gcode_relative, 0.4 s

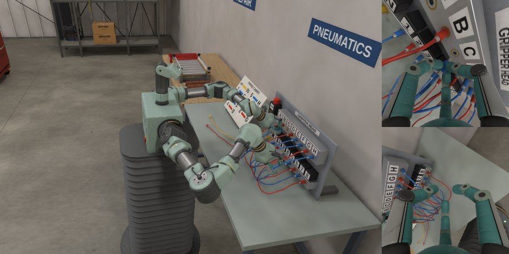R 451 -432 327, 61 0 -79, -79 0 -61, 32, tips 0 -24 146, 21 12 147, -20 12 147. L 685 -51 259, 80 -5 -60, 60 5 80, 9, tips 0 10 142, 13 -6 144, -13 -5 144. Base. Camera -150 -1290 1112, 21 83 -52, 97 -23 4

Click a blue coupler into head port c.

T1 G91 G1 X0.0 Y0.0 Z0.0 A0.0 B0.0 C0.0 S31.3
T2 G91 G1 X1.6 Y-0.2 Z-0.2 A0.0 B0.0 C0.0 S0.0
T2 M100 (thumb) 0.0 1.0 -0.1
